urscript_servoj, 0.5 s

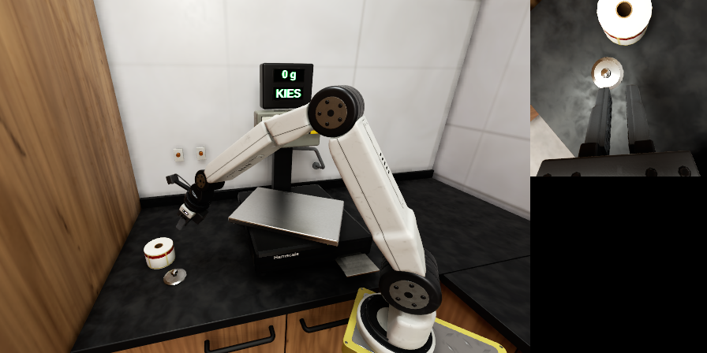R joints -3 25 103 15 19 158, 664 41 186, 56 11 -82, 19 -98 0, 13. Camera 159 401 573, 49 -78 -39, -85 -53 0
servoj([-0.0450, 0.4298, 1.7903, 0.2659, 0.3298, 2.7662])
rq_move(207)

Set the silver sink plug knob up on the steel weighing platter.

servoj([-0.0980, 0.6278, 1.7646, 0.4018, 0.1688, 2.6550])
rq_move(0)
